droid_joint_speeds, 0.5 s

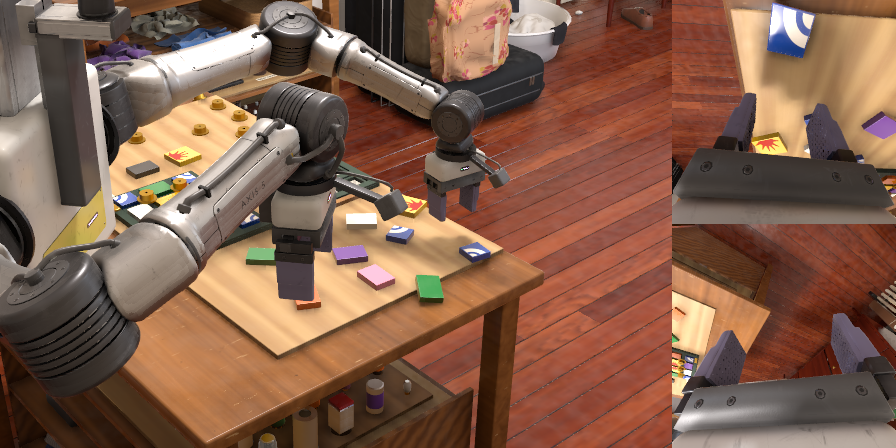R joints 114 45 -87 107 112 -103 65, 460 -202 359, 0 0 -100, 0 -100 0, 94. L joints 100 56 -120 75 101 -71 -32, 578 473 81, 0 0 -100, -75 -67 0, 56. Torso joints 229. Base. Camera 684 -1209 991, -16 86 -49, 98 18 -1

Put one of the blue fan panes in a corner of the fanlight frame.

[0.00, 0.00, 0.00, 0.00, 0.00, 0.00, 0.00, 0.00, -0.16, -0.28, 0.09, -0.31, 0.06, 0.01, -0.06, 0.40, 0.000, 0.000, 0.000, 0.000]
